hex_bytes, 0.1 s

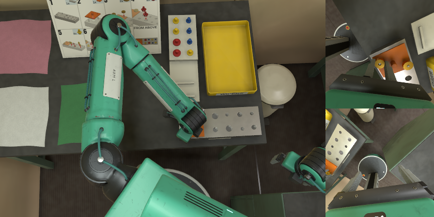R 413 1127 91, 0 100 0, 82 0 -57, 110. L 98 1299 255, 0 100 0, 56 0 83, 27. Base. Camera 2221, 0 97 26, 100 0 0

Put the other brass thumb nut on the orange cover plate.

8008008008008008000007F68077E77FE7FC80F9D8800800800
